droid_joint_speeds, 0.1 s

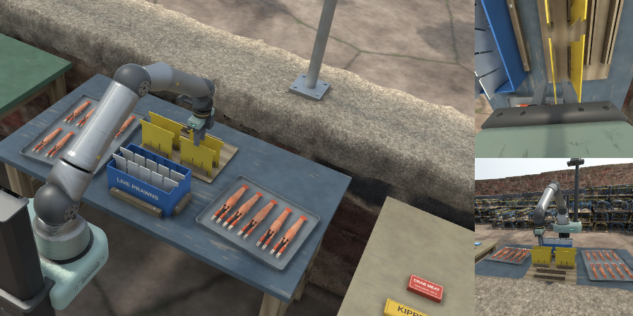R joints 6 46 -5 79 5 55 -102, 650 -95 165, 0 0 -100, 100 0 0, 28. Torso joints 580. Base. Camera -639 -761 1401, 69 27 -67, 45 -88 11

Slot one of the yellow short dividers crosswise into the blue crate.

[0.02, 0.19, 0.03, 0.02, 0.00, -0.21, 0.00, 0.74, -0.001, 0.000, 0.000, 0.00]
